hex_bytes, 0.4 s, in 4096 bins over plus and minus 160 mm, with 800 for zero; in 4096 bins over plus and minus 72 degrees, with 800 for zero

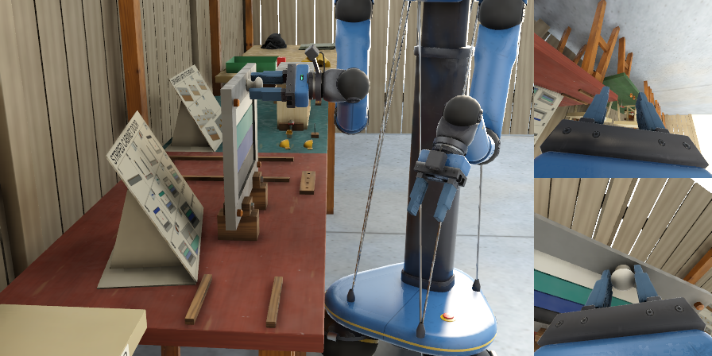R -30 222 1410, -100 0 10, 8 -58 81, 40. L 314 438 1153, -40 79 -46, 74 -2 -68, 48. Base. Camera 555, 0 30 95, 100 1 0

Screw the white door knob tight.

8037FD8018047FC850A648008008008008008007C5800800800
